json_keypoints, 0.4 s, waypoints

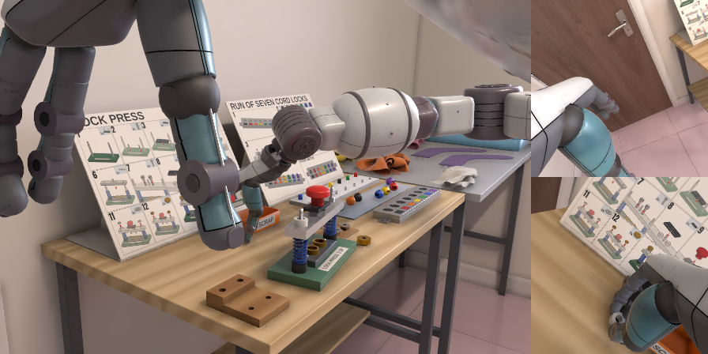R 897 -210 20, 0 0 -100, 100 1 0, 15, tips 22 41 153, 33 76 155, 9 75 154. L 598 428 306, 0 0 -100, -100 0 0, 119, tips 22 14 152, 30 -130 154, 6 -130 154. Base. Camera 396 625 387, 45 -86 -24, -88 -47 2
{"right": {"points": [897.2, -209.9, 140.5, 879.7, -209.9, 20.5, 914.3, -209.6, 20.4], "thumb": [21.6, 40.6, 153.1], "index": [33.4, 75.9, 154.6], "middle": [9.1, 75.3, 154.2]}, "left": {"points": [597.8, 428.4, 426.4, 528.2, 428.3, 306.4, 667.2, 428.4, 306.3], "thumb": [21.5, 13.6, 151.9], "index": [29.9, -129.6, 153.6], "middle": [5.8, -130.2, 154.5]}, "base": [0.0, 0.0, 0.000]}

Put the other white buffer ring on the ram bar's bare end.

{"right": {"points": [890.5, -212.1, 192.8, 880.5, -212.1, 72.8, 900.6, -211.9, 72.8], "thumb": [22.2, 48.5, 151.3], "index": [33.4, 70.9, 153.4], "middle": [9.1, 70.3, 153.2]}, "left": {"points": [598.3, 428.3, 426.3, 528.6, 428.2, 306.4, 667.6, 428.3, 306.2]}}
